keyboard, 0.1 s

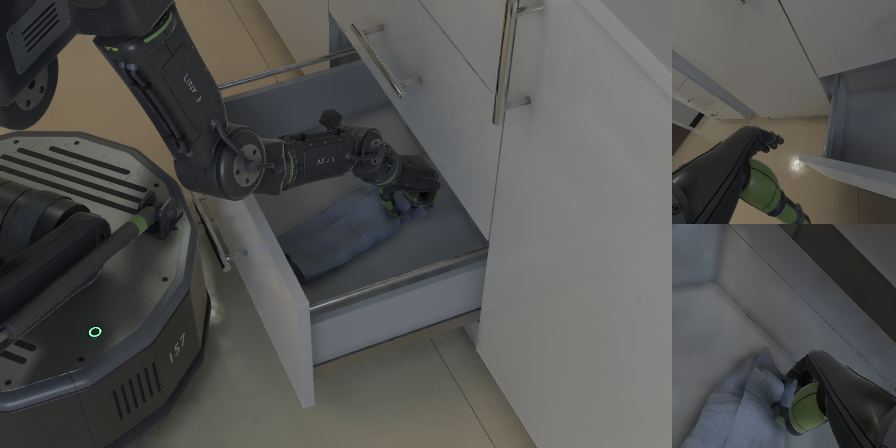R 90 1300 1245, 0 100 0, 84 0 54, 10, tips 16 30 123, 16 65 124, 7 44 67, -10 41 60, -21 40 54. L -299 1026 1359, 0 100 0, -41 0 -91, 96, tips 15 12 123, 21 -106 124, 4 -106 125, -13 -107 122, -28 -104 102. Camera 1420, -1 73 68, 100 2 0

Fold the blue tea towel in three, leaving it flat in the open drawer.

R> d1 z2 index 0 1 0 little 0 -1 1
